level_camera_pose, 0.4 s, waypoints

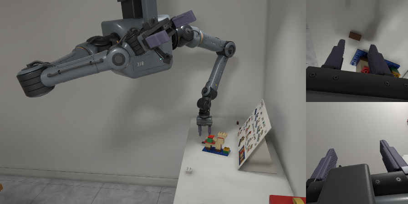R 58 40 657, 56 -23 -80, -71 36 -60, 94. L 264 778 1462, 0 100 0, 95 0 -31, 50. Base. Camera 848, -3 34 94, 100 10 0
R514510414556477420429536440094 L566694615500600500595500469050 B500500500

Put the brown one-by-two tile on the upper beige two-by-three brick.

L565701617500600500589500454050
